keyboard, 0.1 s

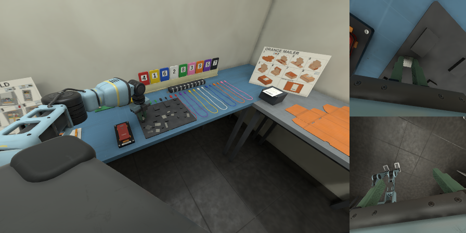R 459 239 -44, 0 100 0, 88 0 -48, 110. L -197 542 574, 0 100 0, 65 0 76, 20. Base. Head 29 43. Camera 1380, 0 68 73, 100 0 0

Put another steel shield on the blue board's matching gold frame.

L> r4 x4
